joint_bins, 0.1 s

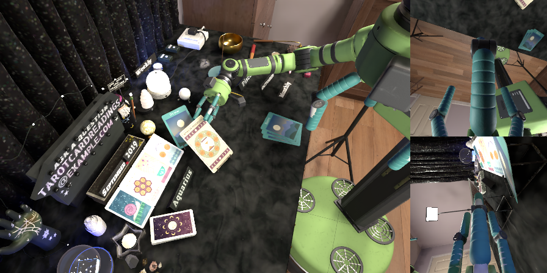R joints -1 48 10 81 125 -55 -25, 531 -379 91, 75 64 -17, 24 -50 -83, 40. L joints 144 -6 -132 42 -24 107 -143, 477 18 456, 0 0 -100, 0 -100 0, 102. Torso joints 651. Camera 733 127 715, -23 -56 -80, -91 40 -2

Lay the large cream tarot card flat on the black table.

128 128 128 128 128 128 128 0 128 128 128 128 128 128 128 255 128
